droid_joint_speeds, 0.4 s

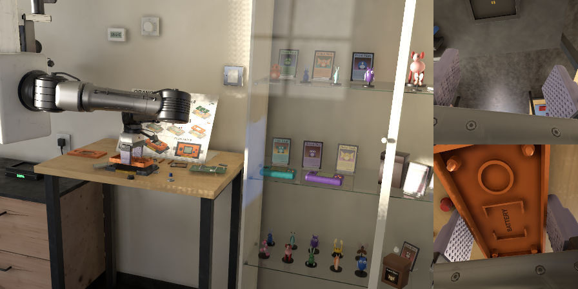R joints 84 56 -103 129 -100 78 -34, 371 -229 45, -7 2 -100, -95 -30 6, 79. L joints -19 111 23 113 110 -84 30, 412 443 261, 0 0 -100, 0 -100 0, 94. Torso joints 428. Base. Camera -774 -1432 527, 79 56 -25, 58 -81 3

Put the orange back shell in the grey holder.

[-0.02, 0.00, 0.00, 0.00, -0.03, 0.00, 0.01, 0.20, 0.00, 0.00, 0.00, 0.00, 0.00, 0.00, 0.00, 0.00, 0.000, 0.000, 0.000, 0.000]
